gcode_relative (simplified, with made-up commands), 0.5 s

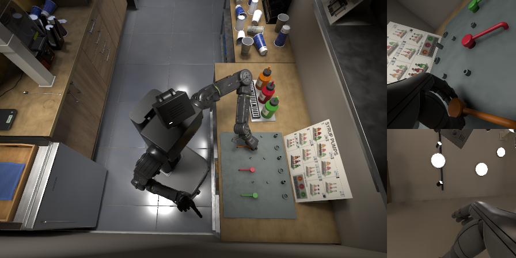R 353 -245 372, 80 -18 57, -57 3 82, 81, tips 13 -10 103, 18 89 104, 3 90 105, -11 90 102, -24 88 86. L 407 291 34, 3 22 -98, -99 13 0, 26, tips 13 -18 104, 20 -57 106, 6 -56 105, -8 -34 55, -18 -33 50. Base. Camera 381 -273 1275, -25 33 -91, 81 58 -1

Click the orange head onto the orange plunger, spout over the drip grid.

T2 G91 G1 X0.2 Y-0.2 Z28.2 A0.0 B0.0 C0.0 S9.1
T2 M100 (thumb) 1.1 -13.3 -6.4
T2 M100 (index) -0.9 8.8 -2.9
T2 M100 (middle) -0.1 8.4 -3.3
T2 M100 (ring) 0.0 0.0 -2.3
T2 M100 (little) 1.1 0.0 -2.1
